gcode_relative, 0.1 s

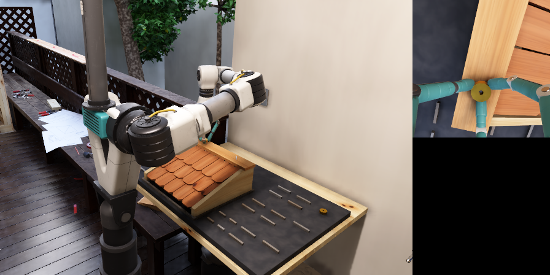R 516 171 168, 0 0 -100, -96 27 0, 21, tips 0 -17 199, 14 8 199, -15 9 199. Base. Camera -374 -882 764, 60 70 -39, 77 -64 3

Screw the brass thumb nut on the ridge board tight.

G91 G1 X0.0 Y0.0 Z0.0 A0.0 B0.0 C-11.6 S5.8
